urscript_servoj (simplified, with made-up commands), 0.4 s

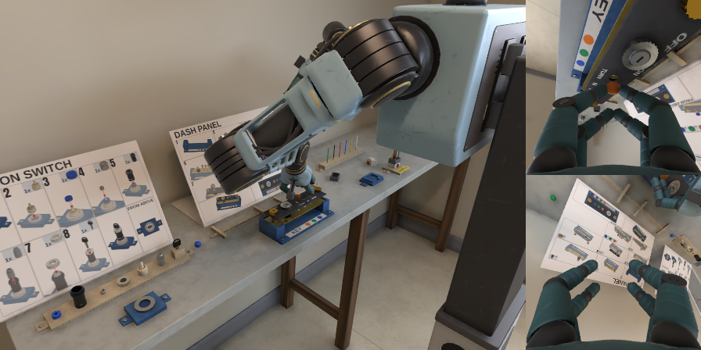R joints 57 47 -55 111 62 -75 -70, 543 -129 1161, 45 31 -84, -57 82 0, 40, tips 19 -28 131, 19 28 131, -19 28 131, -19 -28 131. L joints 46 24 -86 93 39 -44 -73, 435 -61 922, 28 -50 -82, 87 49 0, 13, tips 18 14 131, 19 -15 131, -19 -6 128, -19 7 128. Torso joints 877. Base. Camera -204 710 1454, 65 -63 -44, -69 -72 1
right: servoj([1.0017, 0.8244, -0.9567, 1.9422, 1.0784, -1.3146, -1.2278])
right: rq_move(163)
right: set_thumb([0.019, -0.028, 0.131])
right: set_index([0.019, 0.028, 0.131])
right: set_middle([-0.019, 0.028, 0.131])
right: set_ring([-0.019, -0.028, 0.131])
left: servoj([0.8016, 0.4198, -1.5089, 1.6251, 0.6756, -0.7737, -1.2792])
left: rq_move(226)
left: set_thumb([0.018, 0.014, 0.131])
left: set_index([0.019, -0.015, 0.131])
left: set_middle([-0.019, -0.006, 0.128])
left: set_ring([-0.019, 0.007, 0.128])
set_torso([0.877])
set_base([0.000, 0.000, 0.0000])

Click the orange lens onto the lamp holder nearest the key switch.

right: rq_move(162)
right: set_thumb([0.019, -0.029, 0.131])
right: set_index([0.019, 0.029, 0.131])
right: set_middle([-0.019, 0.028, 0.130])
left: servoj([0.7926, 0.4075, -1.5189, 1.5896, 0.6792, -0.7463, -1.2985])
left: rq_move(255)
left: set_thumb([0.018, 0.007, 0.129])
left: set_index([0.019, -0.004, 0.127])
left: set_middle([-0.019, -0.004, 0.127])
left: set_ring([-0.019, 0.005, 0.127])
set_base([0.000, 0.000, 0.0002])
